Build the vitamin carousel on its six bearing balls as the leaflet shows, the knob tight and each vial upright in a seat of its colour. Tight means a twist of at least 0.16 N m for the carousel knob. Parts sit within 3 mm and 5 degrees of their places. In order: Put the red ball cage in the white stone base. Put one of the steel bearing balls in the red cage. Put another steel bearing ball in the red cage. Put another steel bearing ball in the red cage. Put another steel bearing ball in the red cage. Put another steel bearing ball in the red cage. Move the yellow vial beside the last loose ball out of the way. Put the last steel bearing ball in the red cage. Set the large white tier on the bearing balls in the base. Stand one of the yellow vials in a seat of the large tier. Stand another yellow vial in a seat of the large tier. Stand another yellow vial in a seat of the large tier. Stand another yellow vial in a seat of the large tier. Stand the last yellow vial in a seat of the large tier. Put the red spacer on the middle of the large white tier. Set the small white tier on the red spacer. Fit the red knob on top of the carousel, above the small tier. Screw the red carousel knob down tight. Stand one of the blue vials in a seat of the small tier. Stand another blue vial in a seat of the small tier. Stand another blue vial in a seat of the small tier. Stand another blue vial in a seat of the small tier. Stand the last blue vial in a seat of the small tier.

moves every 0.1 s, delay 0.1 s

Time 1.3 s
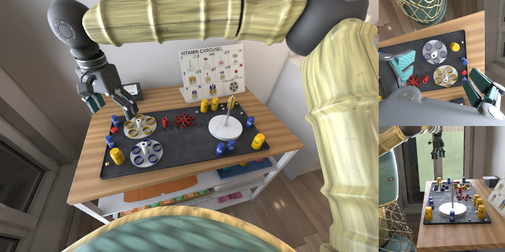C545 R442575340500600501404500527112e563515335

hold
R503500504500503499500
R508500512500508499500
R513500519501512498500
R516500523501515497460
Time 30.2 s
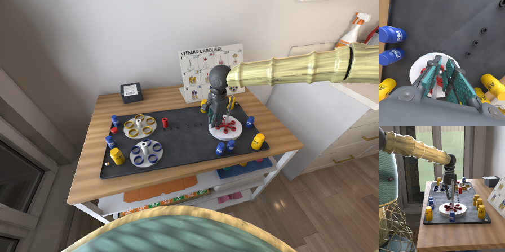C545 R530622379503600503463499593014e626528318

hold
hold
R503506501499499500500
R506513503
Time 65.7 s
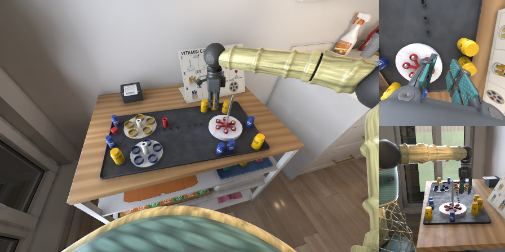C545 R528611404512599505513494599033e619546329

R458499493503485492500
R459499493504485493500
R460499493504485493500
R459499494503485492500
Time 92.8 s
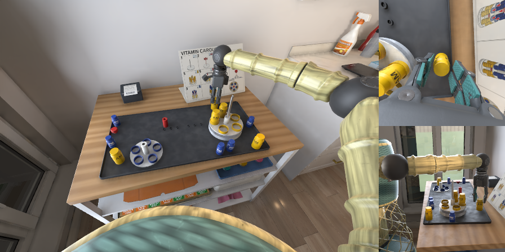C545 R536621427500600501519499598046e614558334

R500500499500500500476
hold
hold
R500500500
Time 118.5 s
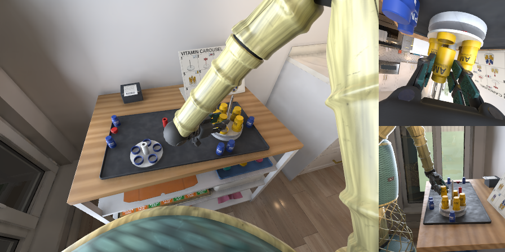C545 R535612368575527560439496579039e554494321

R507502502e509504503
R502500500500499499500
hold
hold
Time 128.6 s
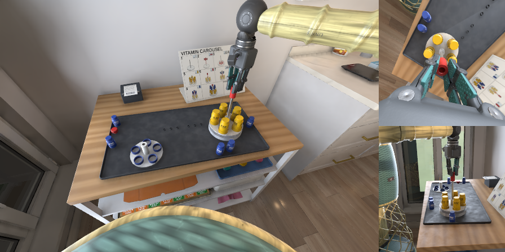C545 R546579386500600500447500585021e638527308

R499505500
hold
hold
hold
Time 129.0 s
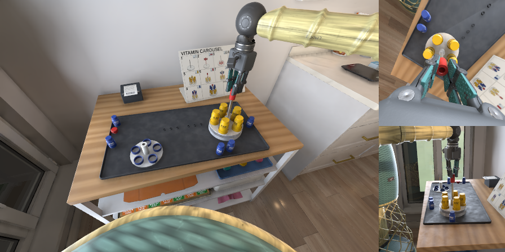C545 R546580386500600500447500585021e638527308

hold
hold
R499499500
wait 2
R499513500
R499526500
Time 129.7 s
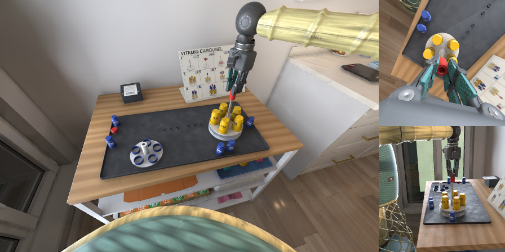C545 R546581386500600500447500585021e638527308

R500533501
R500534500
R499533500
R499532500
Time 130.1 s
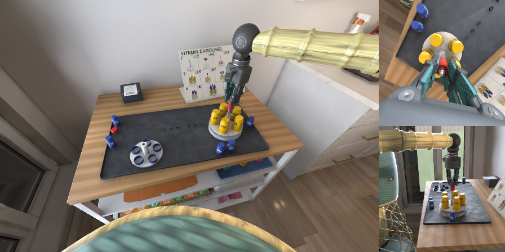C545 R546595386500600500447500585021e639533310

R499524500
R499517500
R499513500
R499511500
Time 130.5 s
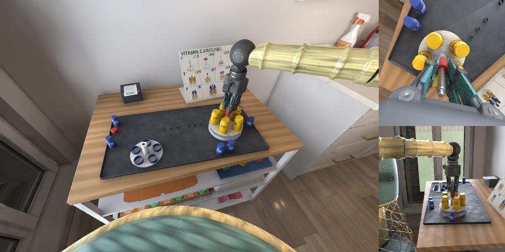C545 R546606386500600500447500585021e640538311

R499506500
hold
hold
R499500500500500500513
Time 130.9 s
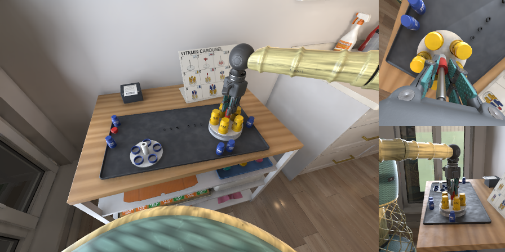C545 R546607386500600500447500585021e640539312

hold
hold
hold
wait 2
R500485500e501497498
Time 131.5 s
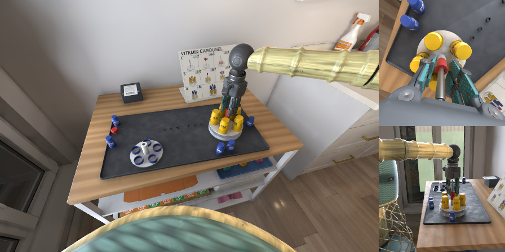C545 R546608386500600500447500585034e640539312

R497472499500501500500
R482474493500504500500
R465484486500507500504
R457494483500509500500
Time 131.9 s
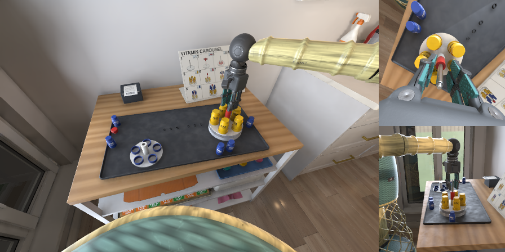C545 R542599385500600500450500586034e638535312

R455498481500509500500
R454501480500508500500
R453503481500508500500
R454506481500508500500e472495517
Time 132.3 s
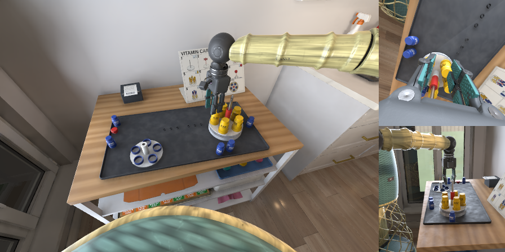C545 R520598375500600501463500593038e624528319

R455508481500508501500
R455510482500508501500
R455511481500508501500
R454512481500508501500
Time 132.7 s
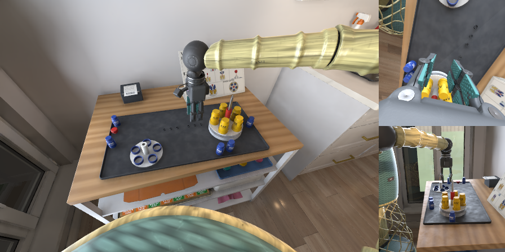C545 R500602366500600501475499597038e610526327

R455512482500508500500
R455512482500508500500
R455512481500508501500
R455512481500508501500
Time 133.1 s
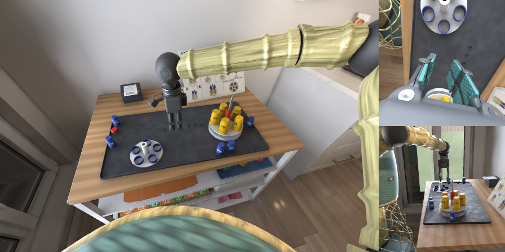C545 R483607359500600500486500599038e597524331

R456511482500508501500
R456511482500508501500
R458511482500507501500
R466509486501506500500
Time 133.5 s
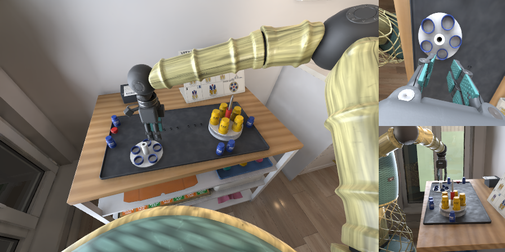C545 R461613349500600500500500600038e574523337

R476506490501505500500
R488503494500502501500
R497501498
hold
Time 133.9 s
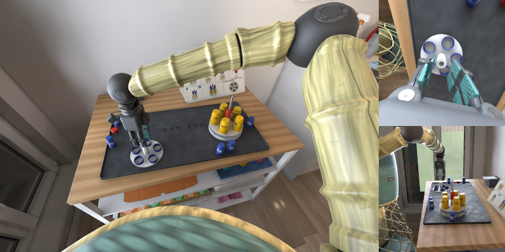C545 R452615346499600501505499600038e568523338

hold
hold
R500508500
R501517500
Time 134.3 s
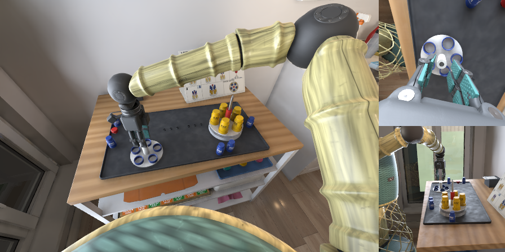C545 R452615346499600501505499600038e568523338

R501520500
R501517499
R500514499
R500513500
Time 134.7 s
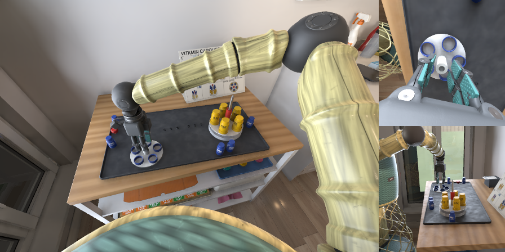C545 R452624345499600500505500600038e567528340

hold
R500502500
R500500500500500500476
hold
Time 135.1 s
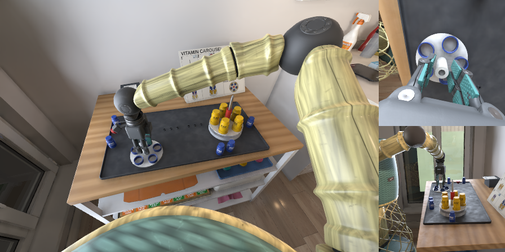C545 R452626346499600501505500600038e566529340

hold
hold
hold
hold
R506486502500500500491
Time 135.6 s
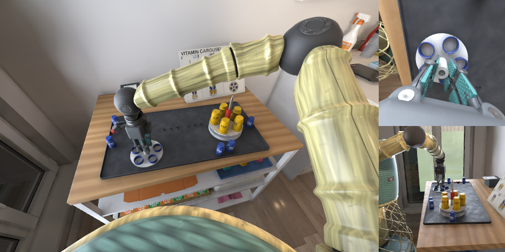C545 R452626346499600500505500600022e566529340

R514473506
R526468511
R536469514
R540469516500499500500
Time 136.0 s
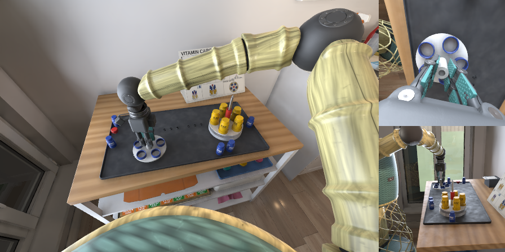C545 R459617349499600501505499600022e574524338

R541469517
R541469517499499499500
R540470517499499499500
R540470517
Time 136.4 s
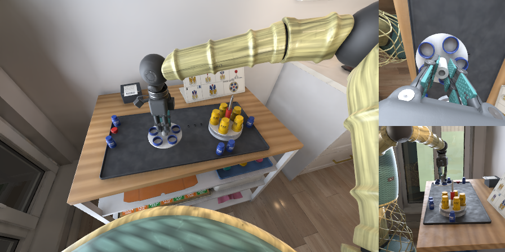C545 R479602357499600500503500600022e596519329

R540470516500499500500e535496483
R540470516e533497483
R541470517500499499500e530497483
R540469517e527495482
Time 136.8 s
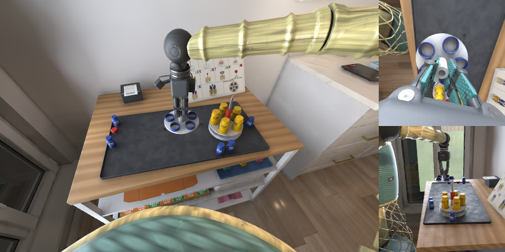C545 R494590363498600500502500600022e608518324

R540470517500499499500
R542474518
R544478519500499499500
R546484520
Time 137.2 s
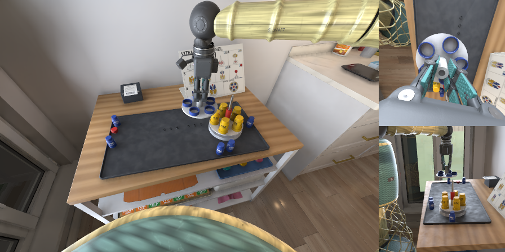C545 R515576372499600501501499600022e623516314

R548490520500499500500
R548496520
R546499519
R537499515500499499500
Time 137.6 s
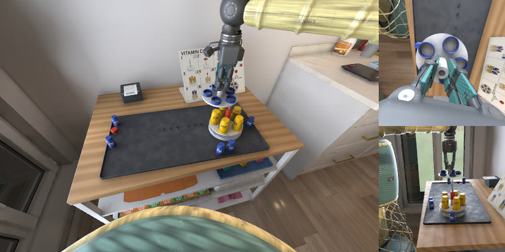C545 R534572380499600500499500600022e631519309

R526499511
R512500506
R503500502
hold
